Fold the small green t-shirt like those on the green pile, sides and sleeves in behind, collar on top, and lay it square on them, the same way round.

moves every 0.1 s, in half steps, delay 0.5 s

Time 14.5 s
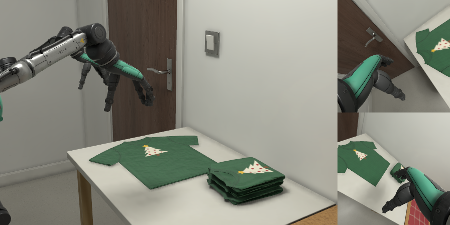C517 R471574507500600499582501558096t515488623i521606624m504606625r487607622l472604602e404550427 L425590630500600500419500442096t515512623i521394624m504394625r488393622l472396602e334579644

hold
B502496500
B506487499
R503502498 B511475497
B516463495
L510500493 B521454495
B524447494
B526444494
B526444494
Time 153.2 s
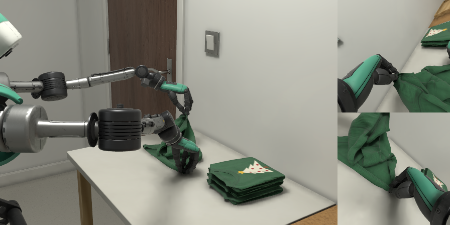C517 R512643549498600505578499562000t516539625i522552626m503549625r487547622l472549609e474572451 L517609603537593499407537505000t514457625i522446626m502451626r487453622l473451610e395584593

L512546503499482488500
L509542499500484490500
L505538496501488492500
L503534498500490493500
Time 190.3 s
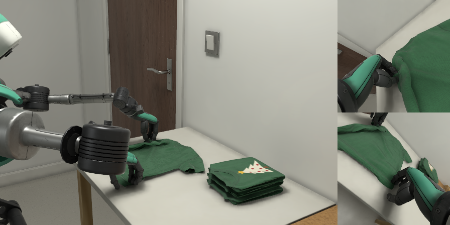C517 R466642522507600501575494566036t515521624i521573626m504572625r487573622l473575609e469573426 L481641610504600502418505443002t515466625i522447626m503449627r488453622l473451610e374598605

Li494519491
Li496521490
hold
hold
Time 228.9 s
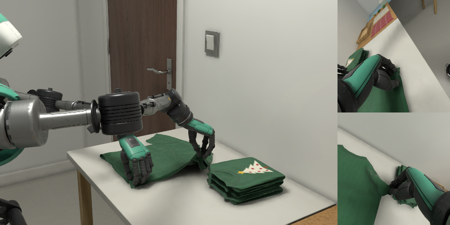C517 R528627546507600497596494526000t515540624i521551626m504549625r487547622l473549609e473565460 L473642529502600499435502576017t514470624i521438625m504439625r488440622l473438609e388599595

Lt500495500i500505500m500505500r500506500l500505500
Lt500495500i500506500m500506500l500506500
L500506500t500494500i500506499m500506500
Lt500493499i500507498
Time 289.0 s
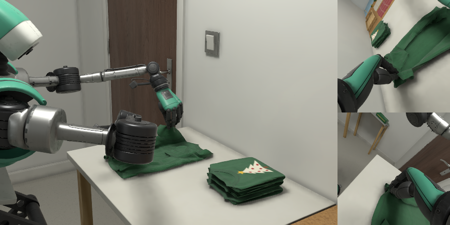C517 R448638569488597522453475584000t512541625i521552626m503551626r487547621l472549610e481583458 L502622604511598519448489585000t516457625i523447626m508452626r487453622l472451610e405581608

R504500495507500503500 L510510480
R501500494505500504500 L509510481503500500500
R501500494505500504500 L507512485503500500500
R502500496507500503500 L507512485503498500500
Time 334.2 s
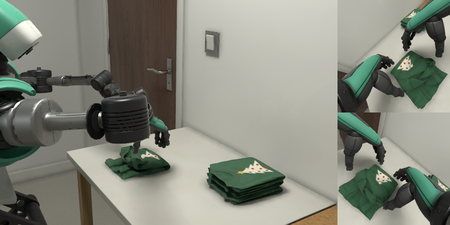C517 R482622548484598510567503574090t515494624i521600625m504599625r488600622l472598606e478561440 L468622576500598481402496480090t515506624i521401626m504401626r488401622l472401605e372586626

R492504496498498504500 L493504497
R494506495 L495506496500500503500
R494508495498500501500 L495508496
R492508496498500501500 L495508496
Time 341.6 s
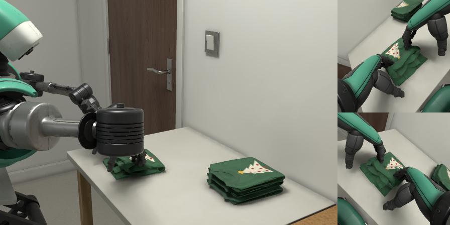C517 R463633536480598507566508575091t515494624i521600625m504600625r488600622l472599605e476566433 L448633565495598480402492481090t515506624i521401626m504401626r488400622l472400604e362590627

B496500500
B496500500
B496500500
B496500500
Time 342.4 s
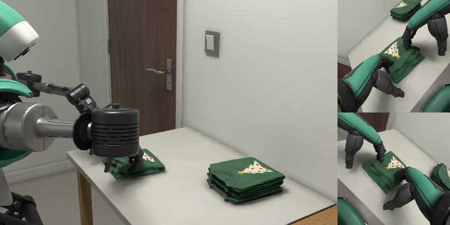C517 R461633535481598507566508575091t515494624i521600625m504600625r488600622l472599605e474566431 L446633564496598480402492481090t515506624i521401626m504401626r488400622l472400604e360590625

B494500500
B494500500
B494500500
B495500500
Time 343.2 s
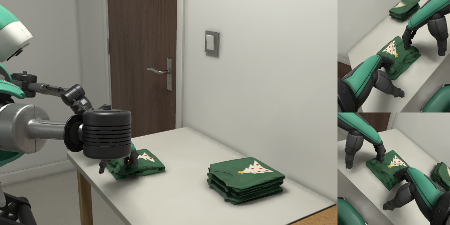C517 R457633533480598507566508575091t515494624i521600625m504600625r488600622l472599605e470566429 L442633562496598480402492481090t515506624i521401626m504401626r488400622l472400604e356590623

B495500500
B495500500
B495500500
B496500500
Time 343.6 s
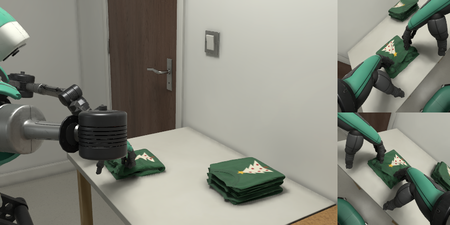C517 R455633532480598507566508575091t515494624i521600625m504600625r488600622l472599605e468566428 L440633561495598480402492481090t515506624i521401626m504401626r488400622l472400604e354590622

B496500500
B496500500
B497500500
B498500500
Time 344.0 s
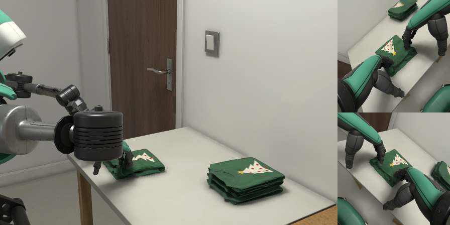C517 R453633531480598507566508575091t515494624i521600625m504600625r488600622l472599605e466566427 L438633560495598480402492481090t515506624i521401626m504401626r488400622l472400604e352590621

B498500500
B498500500
B498500500
hold
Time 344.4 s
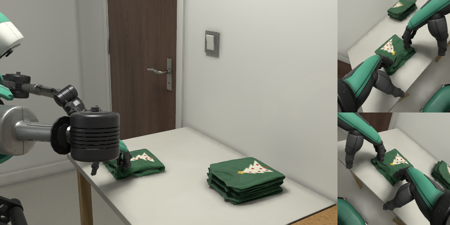C517 R452633530480598507566508575091t515494624i521600625m504600625r488600622l472599605e465566426 L437633559496598481402492481090t515506624i521401626m504401626r488400622l472400604e351590620

hold
B499500500
B492500500
B483500500
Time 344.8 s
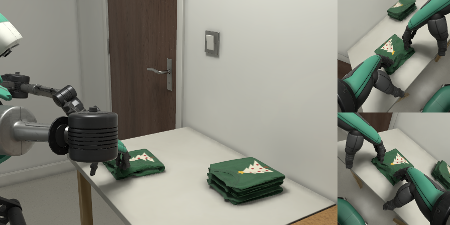C517 R451633529480598507566508575091t515494624i521600625m504600625r488600622l472599605e464566426 L436633559495598480402492481090t515506624i521401626m504400626r488400622l472400604e350590620

B479500500
B486500500
hold
hold
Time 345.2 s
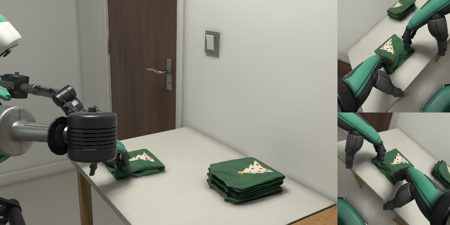C517 R451633529480598507566508575091t515494624i521600625m504600625r488600622l472599605e463566425 L436634558495598480402491481090t515506624i521401626m504400626r488400622l472400604e349590619

hold
hold
hold
hold
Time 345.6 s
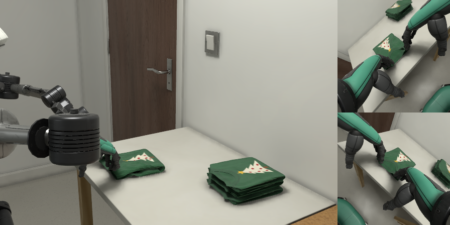C517 R443632525481598508566507575091t515494624i521600625m504600625r488600622l472599605e457566422 L429633554496598481402492481090t515506624i521401626m504400626r488400622l472400604e344589616

hold
hold
hold
hold
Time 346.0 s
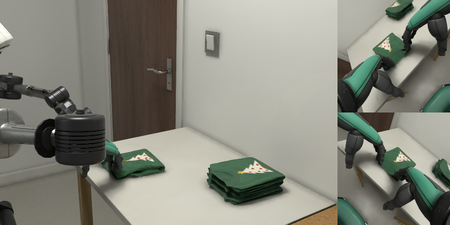C517 R445633526481598507566508575091t515494624i521600625m504600625r488600622l472599605e458566422 L430633555496598481402492481090t515506624i521401626m504400626r488400622l472400604e344590617

hold
B494500500
B482500500
B467500500
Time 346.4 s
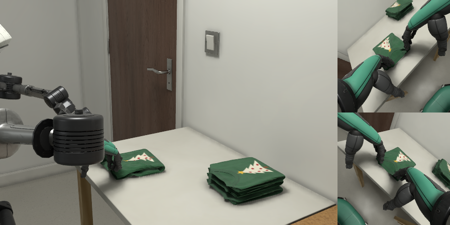C517 R445633526480598507566508575091t515494624i521600625m504600625r488600622l472599605e458566422 L430633555495598480402492481090t515506624i521401626m504400626r488400622l472400604e344590616

B454500500
B444500499
B440500499
B441500500
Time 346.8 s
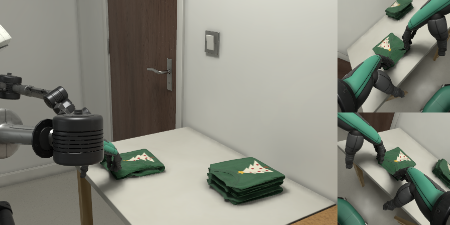C517 R443634525480598507566508575091t515494624i521600625m504600625r488600622l472599605e455566421 L429634554495598480402491481090t515506624i521401626m504400626r488400622l472400604e341590615

B446500500
B455500499
B467500499
B481500500
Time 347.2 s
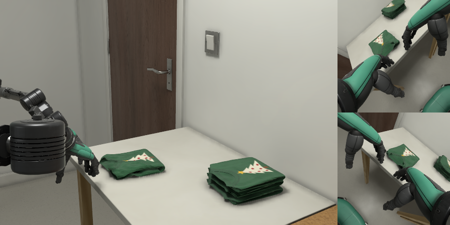C517 R423633513481598507566508575091t515494624i521600625m504600625r488600622l472599605e436566409 L408633542496598481402492481090t515506624i521401626m504400626r488400622l472400604e322589604

hold
hold
hold
hold
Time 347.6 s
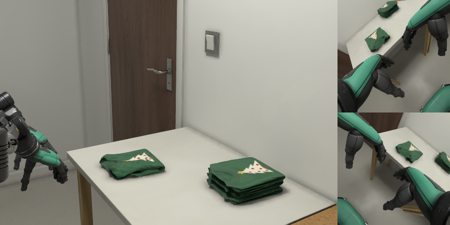C517 R405633503481598507566507574091t515494624i521600625m504600625r488600622l472599605e418566399 L390633532496598481402492481090t515506624i521401626m504400626r488400622l472400604e305590594

hold
hold
hold
hold
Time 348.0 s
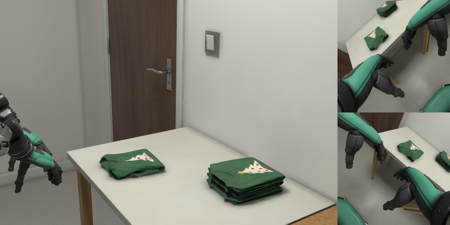C517 R405633503480598507566508574091t515494624i521600625m504600625r488600622l472599605e417566399 L390634532495598480402491481090t515506624i521401626m504400626r488400622l472400604e304590593

hold
hold
R510492507 L509492506
R523486515501502502500 L522484514499498498500
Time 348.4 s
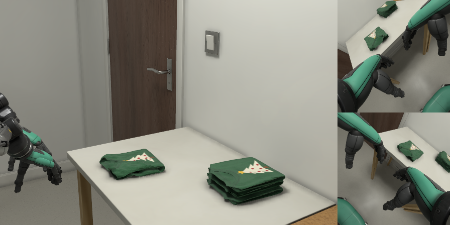C517 R404633502481598507566508574091t515494624i521600625m504600625r488600622l472599605e417566399 L389633532496598481402492481090t515506624i521401626m504400626r488400622l472400604e303590593

R531484519 L530482518497498500500
R532484521 L532484517
R534484523503500500500 L532484517
R535486521 L534484520499498498500
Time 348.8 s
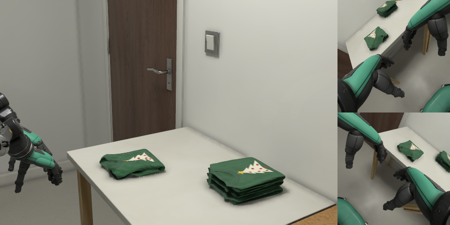C517 R405632503481598507566508574091t515494624i521600625m504600625r488600622l472599605e417566399 L390633532495598480402492481090t515506624i521401626m504400626r488400622l472400604e304589593

R535488521 L535486521
R538488525501502502500e505490521 L538488522
R543488526e505488521 L542490524497500500500
R547490528 L546490526
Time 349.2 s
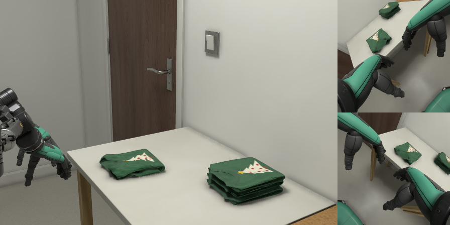C517 R412629508480598508567508574091t515494624i521600625m504600625r488600622l472599605e418564402 L397629536496598479402491480090t515506624i521401626m504400626r488400622l472400604e307589593

R551492530 L549492531
R555490532503500500500 L555490532
R556490533 L558492532
R559492534 L559492534e535492490
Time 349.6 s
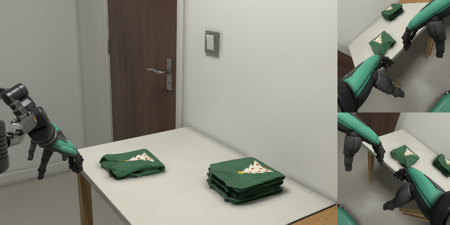C517 R420627513479597509567508574091t515494624i521600625m504600625r488600622l472599605e419563406 L405627541496597478402492480090t515506624i521401626m504400626r488400622l472400604e311588592

R556492533 L556494533499498498500e535490490
R552494531 L553494533
R548496529e504502536 L548496529
R543494526e502498533 L543496526
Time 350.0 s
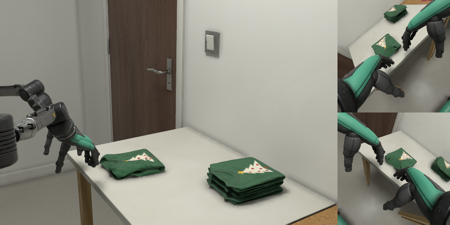C517 R432625519478597510567508574091t515494624i521600625m504600625r488600622l472599605e421563412 L417625547496597477402491480090t515506624i521401626m504400626r488400622l472400604e319588590

R538496522e501502529 L537498520
R535500517e502506526 L533500518
R532504517e502508526 L530504518
R529506516e502508526 L530506518
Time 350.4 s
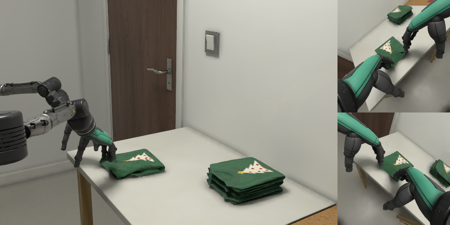C517 R444624526478597510567508574091t515494624i521600625m504600625r488600622l472599605e422564420 L429624554497597476403492479090t515506624i521401626m504400626r488400622l472400604e326587587

R526506516 L528506514
R525508514 L524508512
R521508512 L521508512
R517510510 L515510511
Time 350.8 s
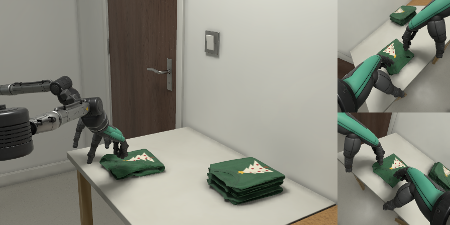C517 R451624531478597510567508574091t515494624i521600625m504600625r488600622l472599605e422565426 L436624559497597476403492479090t515506624i521401626m504400626r488400622l472400604e332586584

R511506505 L509508506
hold
hold
hold
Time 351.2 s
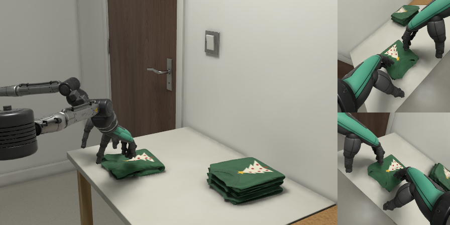C517 R457626534478597510567508574091t515494624i521600625m504600625r488600622l472599605e422567431 L442626562497597476403492479090t515506624i521401626m504400626r488400622l472400604e336587581

R498508501 L500508500
R500516503 L502516499
R500520503 L502520499
R501518502 L502518499
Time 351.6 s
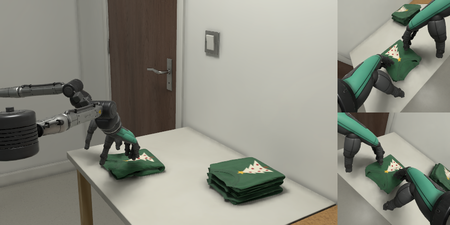C517 R458627535478597510567507574091t515494624i521600625m504600625r488600622l472599605e422568433 L443627563497597476402492479090t515506624i521401626m504400626r488400622l472400604e337587581

R500518500 L500516497
R500516500 L500514497
R500514500 L500514500
R501514502 L500514500
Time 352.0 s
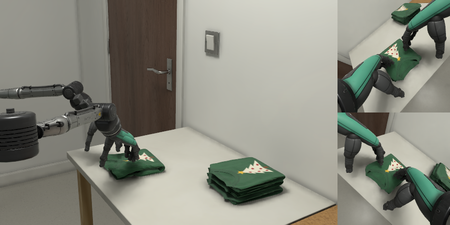C517 R458630535478597510567507574091t515494624i521600625m504600625r488600622l472599605e422569433 L443630563497597477403492479090t515506624i521401626m504400626r488400622l472400604e337588580

R498514501 L500512500
R498512501 L500510500
R500510500 L499510498
R500510500 L499510498
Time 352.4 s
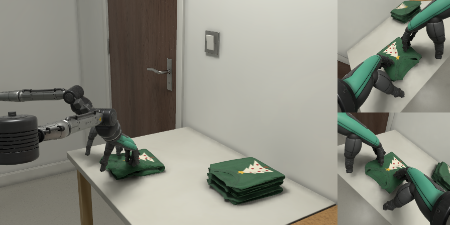C517 R458634535478597510567507574091t515494624i521600625m504600625r488600622l472599605e422571434 L443634563497597476403492479090t515506624i521401626m504400626r488400622l472400604e337590580

R499510498 L500510500
R500508500 L500508500
R500504500
hold
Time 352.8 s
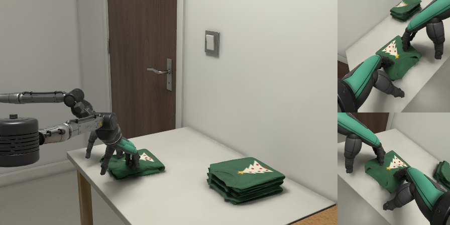C517 R458637535478597510567507574091t515494624i521600625m504600625r488600622l472599605e422573434 L443636562497597476403492479090t515506624i521401626m504400626r488400622l472400604e337591579

hold
R499502498 L498502501
L497502500
R496502498 L496502498
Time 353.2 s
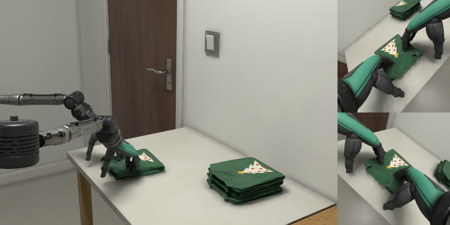C517 R458638535478597510567507574091t515494624i521600625m504600625r488600622l472599605e422573434 L444637562497597477402492479090t515506624i521401626m504400626r488400622l472400604e337592579

R493500497e500492497 L495502496
R492500496 L492500496
R492498496 L491500494
R491500494 L488500494m500501500
R488500494 L487500492
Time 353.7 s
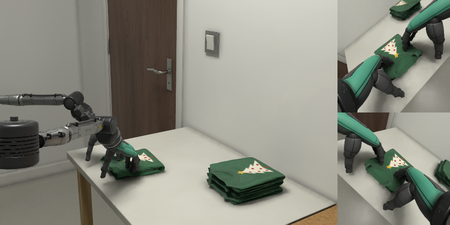C517 R458638535478597510567507574091t515494624i521600625m504600625r488600622l472599605e422573434 L443638562497597477402492479091t515506624i521401626m504400625r488400622l472400604e336592580

R486500491 L485500493
R484500492 L483500490
R483500490 L482500488
R482500488 L480500490m500501500
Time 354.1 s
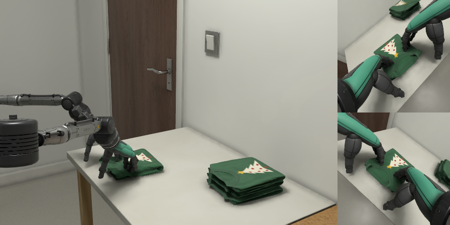C517 R456638534478597510567507574091t515494624i521600625m504600625r488600622l472599605e422572433 L441638561497597477402492479091t515506624i521401626m504400625r488400622l472400604e335592581

R479498488 L479500488
R480498490 L479500488
R487500492 L487500492e490494507
Lm500502500
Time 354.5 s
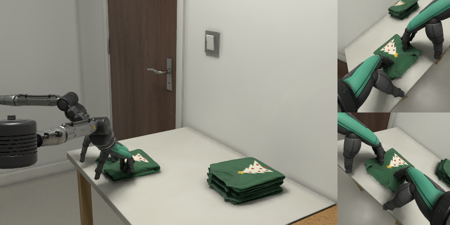C517 R453639532478597510567507574091t515494624i521600625m504600625r488600622l472599605e422572430 L438638559497597477403492479090t515506624i521401626m504400625r488400622l472400604e332593582

hold
hold
hold
R493498497 L492500496m500501500r500500499
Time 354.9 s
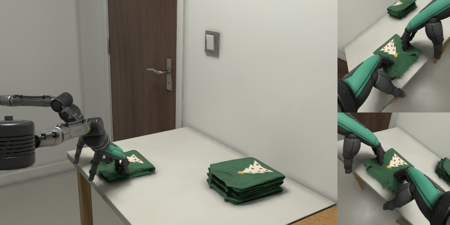C517 R449638530479597510567507574091t515494624i521600625m504600625r488600622l472599605e422571427 L434638557497597477403492479090t515506624i521401626m504400625r488400622l472400604e329593584

R487500492 L487500492
R486500491 L483500490
R484500492e499490488 L483498490
R484500492 L483498490m501500500
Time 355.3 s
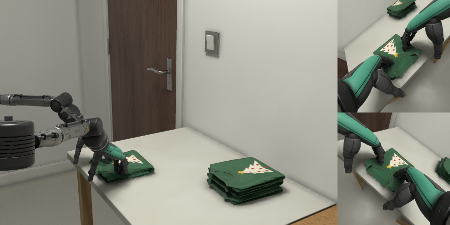C517 R449639530478597510567507574091t515494624i521600625m504600625r488600622l472599605e422571427 L434638557497597477403492479090t515506624i521401626m504401625r488400622l472400604e329592584

R483500490 L484500492
R483498490 L486500491
R486498491 L486500491
R484500492 L483500490m499500500
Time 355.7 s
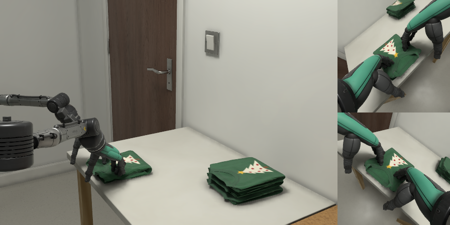C517 R446639528478597510567507574091t515494624i521600625m504600625r488600622l472599605e422570424 L431638555497597477403492479090t515506624i521401626m504401625r488400621l472400604e327592585

R484500492 L483500490
R484500492 L484500492
R486500491 L484500492r500500501
R483500490 L483500490
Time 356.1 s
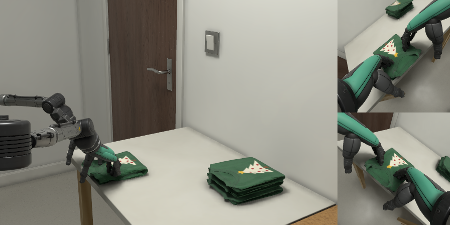C517 R443638527478597510567507574091t515494624i521600625m504600625r488600622l472599605e422569422 L428638553497597477403492479090t515506624i521401626m505401625r488400621l472400604e324593586

R483500490 L483498490
R486500491 L484498492m500500501
R484500492 L484500492
R484500492 L483500490
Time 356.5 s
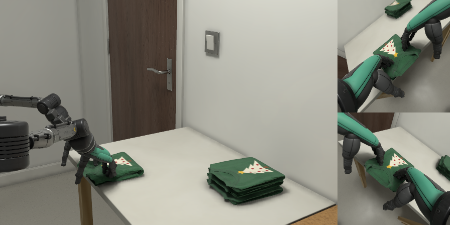C517 R439638525478597510567507574091t515494624i521600625m504600625r488600622l472599605e422569420 L424638551497597477403492479090t515506624i521401626m504401625r488400621l472400604e322593587

R486500491 L486500491
R491500494 L491500494
hold
hold
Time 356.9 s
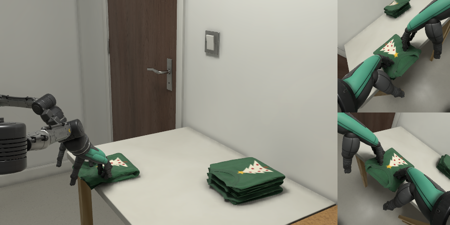C517 R436639523478597510567507574091t515494624i521600625m504600625r488600622l472599605e422569417 L421638550497597477403492479090t515506624i521401626m504400626r488400622l472400604e319593588

hold
hold
Lm500501500
Lm500501499
